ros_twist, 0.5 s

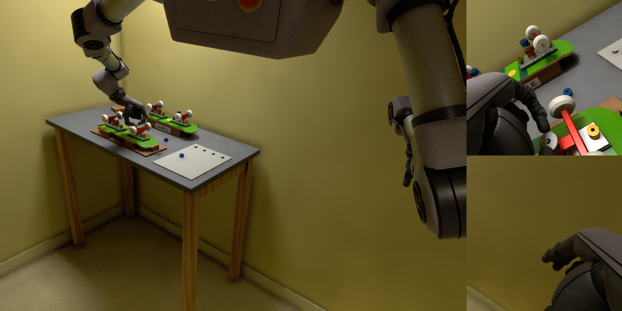R 306 -329 1006, 0 0 -100, 100 0 0, 96, tips 15 -12 123, 26 105 124, 5 106 125, -16 106 122, -40 102 103. L 277 669 864, -3 -16 -99, -100 2 3, 8, tips 16 -29 108, 22 -59 110, 5 -44 64, -12 -42 57, -28 -40 52. Base. Camera -541 -335 1348, 76 48 -43, 57 -82 8

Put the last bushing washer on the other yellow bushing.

right_twist: {linear: {x: 0.000, y: 0.000, z: 0.000}, angular: {x: 0.00, y: 0.00, z: 0.00}}
right_gripper: {position: 0.096}
right_thumb: {thumb_x: 0.000, thumb_y: 0.000, thumb_z: 0.000}
right_index: {index_x: 0.000, index_y: 0.000, index_z: 0.000}
right_middle: {middle_x: 0.000, middle_y: 0.000, middle_z: 0.000}
right_ring: {ring_x: 0.000, ring_y: 0.000, ring_z: 0.000}
right_little: {little_x: 0.000, little_y: 0.000, little_z: 0.000}
left_twist: {linear: {x: 0.000, y: 0.000, z: -0.016}, angular: {x: 0.00, y: 0.00, z: 0.00}}
left_gripper: {position: 0.000}
left_thumb: {thumb_x: 0.000, thumb_y: 0.000, thumb_z: 0.000}
left_index: {index_x: 0.000, index_y: 0.000, index_z: 0.000}
left_middle: {middle_x: 0.000, middle_y: 0.000, middle_z: 0.000}
left_ring: {ring_x: 0.000, ring_y: 0.000, ring_z: 0.000}
left_little: {little_x: 0.000, little_y: 0.000, little_z: 0.000}
cmd_vel: {linear: {x: 0.000, y: 0.000}, angular: {z: 0.000}}
